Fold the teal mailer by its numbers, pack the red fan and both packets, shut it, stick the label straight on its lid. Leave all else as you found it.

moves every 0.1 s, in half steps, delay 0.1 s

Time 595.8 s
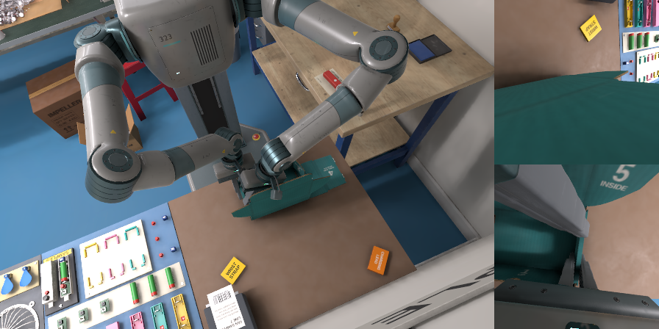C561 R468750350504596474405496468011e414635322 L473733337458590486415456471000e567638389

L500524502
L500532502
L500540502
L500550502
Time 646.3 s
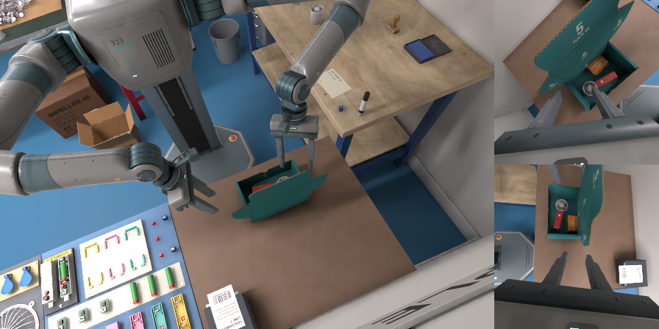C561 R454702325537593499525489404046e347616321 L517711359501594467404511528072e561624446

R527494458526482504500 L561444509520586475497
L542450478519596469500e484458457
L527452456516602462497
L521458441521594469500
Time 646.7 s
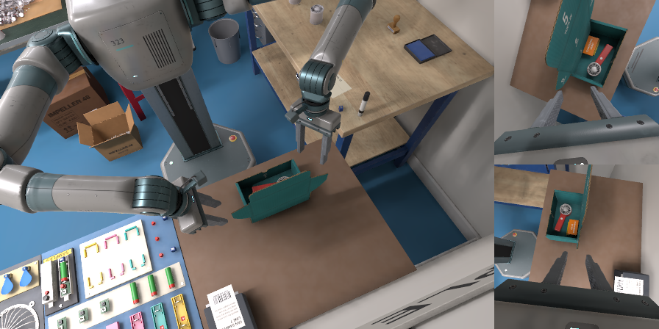C561 R459701318534593515536502407046e352624319 L527703360500597477430516569066e562619453

L525472431532570487497
L526484423544544503500
L519494440537524508497
L507498465523512506500
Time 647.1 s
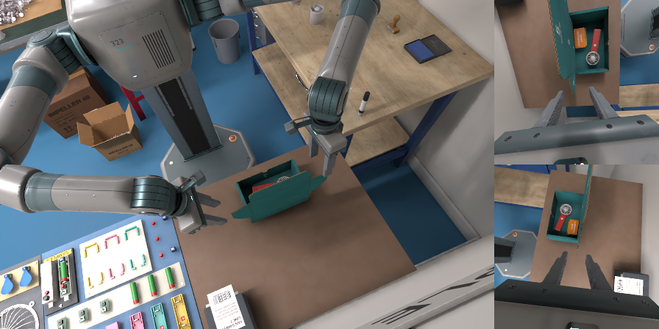C561 R459701318534593515536502407046e352624320 L532699349501600495462505592060e556613436

L500496488508504501497
hold
L497494504498500500497
hold
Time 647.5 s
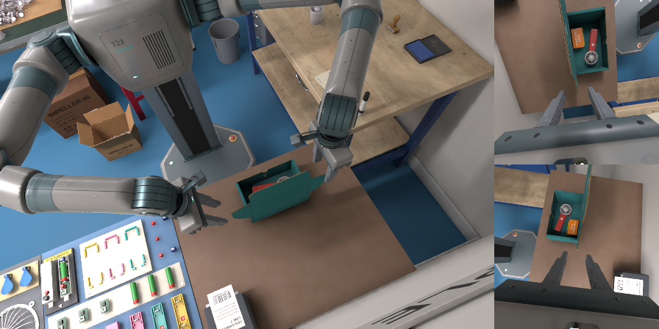C561 R459701319534593515536502407046e352624319 L533698346499600501465499594054e553613427

L498500500500500500497
hold
R500502502 L496502501500500498496
R509526507502500500500 L497530504502500500500e496510485
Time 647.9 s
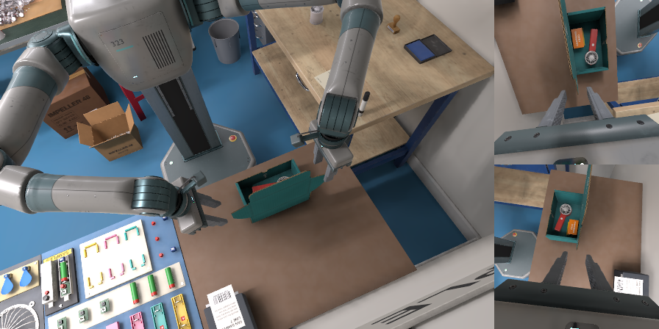C561 R459701318534593515536502407046e352624320 L533699346499600501465499594047e553613427

R523558512504500501496 L497562504504498501496
R528580512e545550499 L497584504
R528580512502500500496 L498586502502498500496
R519556511 L498560502500500500500
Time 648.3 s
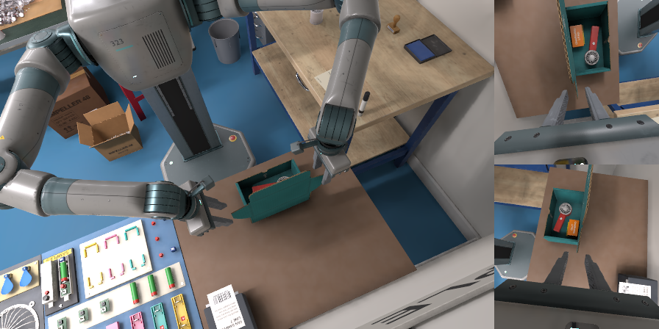C561 R463710320534593517536504407038e356629319 L533708346499600503464497593039e552616424

R509528509500500500496 L497530504500500500496
hold
R498500502498500500496 L495498503500500500496
hold
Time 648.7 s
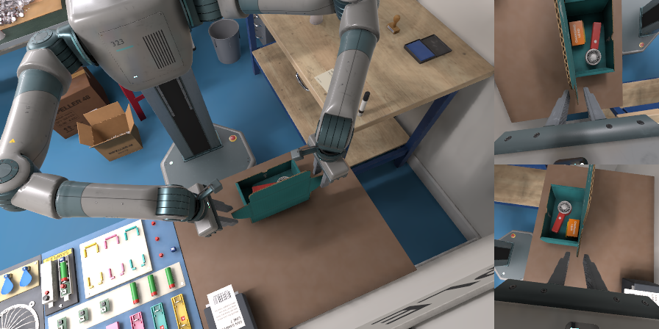C561 R465715321533593517536504407030e359632319 L533714346499600503464496593031e553620423

R498498500500500498496 L498498500500500500496
hold
R498498502500500500496 L498498502500500500496
hold
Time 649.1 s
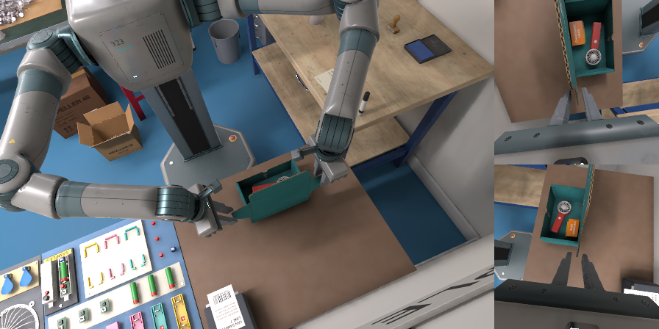C561 R465716321534593517536504407022e359633319 L533714346499600503464496593023e553620423

R498498502500500500496 L498498502498500500496
L498498502
R496498501500500500496 L498498502500500500496
hold
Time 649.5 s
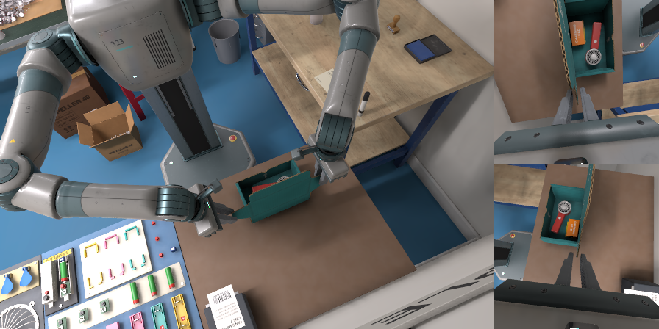C561 R465716321534593517536504407014e359633319 L533714346498600503464497593015e553620424

R496498501500500500497 L496496501500500500496
R498498502
R498498502500500500497 L498496502500500498497
hold
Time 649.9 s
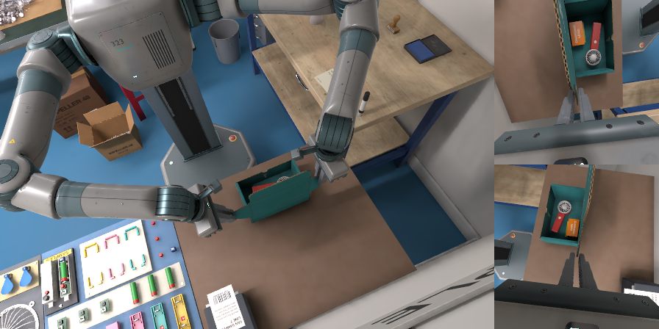C561 R465716321534593517536504407005e359633319 L532714346498600503464497593006e553620423

R498498502500500500497 L498498500500500500497
hold
R497498504500502500500 L498498502500498500500
R496496514500522500500e502472502 L493498507500478500500
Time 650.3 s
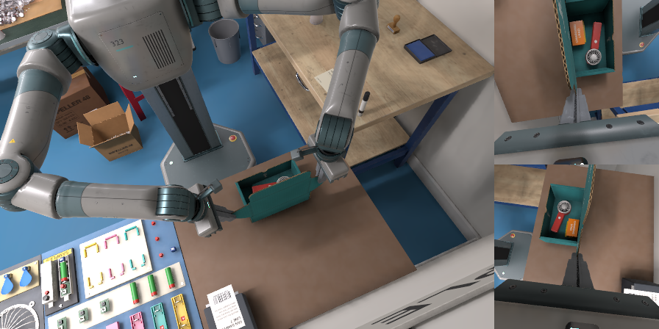C561 R465716321534593517536504407002e359633319 L533714346499600503464496593002e553620423

R492496525500548500500e497442506 L490498515500452498500
R492496537498568502506e505424509 L485496520500432498500e499488506
R493496543498576502500e518424513 L483498522498422498500e499486506
R499496546498578502500e536430518 L481498521498422498500e501490506
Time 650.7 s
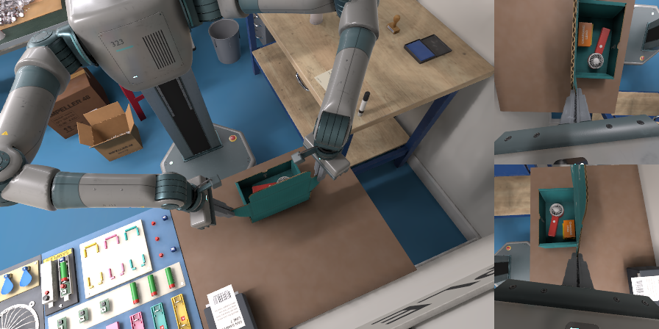C561 R464715324536593507511503401002e359625320 L532714348499600503442497582002e553619424

R501498545498578502500e542454517 L479498519501420496500e505506505
R507498546498580502500e545496509 L475498516500418498500e505514505
R513500547498582500500e546540501 L473498516500416498500
R519500547498588500500e557580499 L470498514498410498500
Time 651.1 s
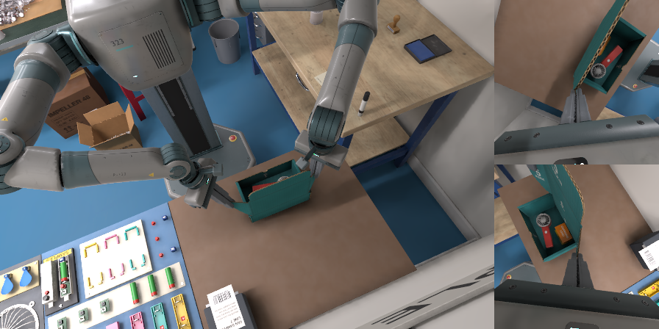C561 R464715331534593490468501405002e364616322 L529714351499600502413498549002e554618426

R527502547494600497500e580608504 L466498513496400497500
R535502548493610495500e612596521 L460500510492390497500
R544504545489614492500 L458502508488386498500
R542508543484604487500 L462504510482396497500
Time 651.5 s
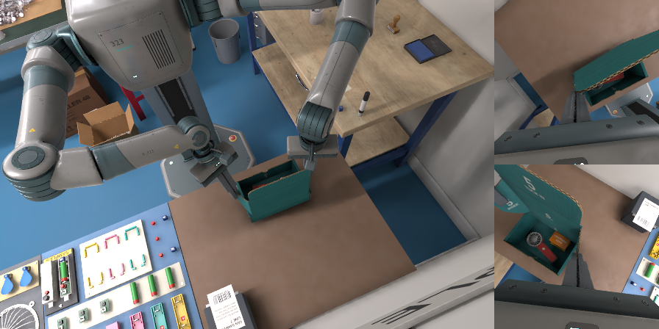C561 R468716338524592470423500436002e375629323 L523714353501600499400501496002e554617427

R527514536476572484500 L469508516474428496500e516516529
R507520531469538481500 L478512523467462493500e525532548
R494524525462514482500 L482516526461486488500e529540559
R488526524460504484500 L486518528460496486500
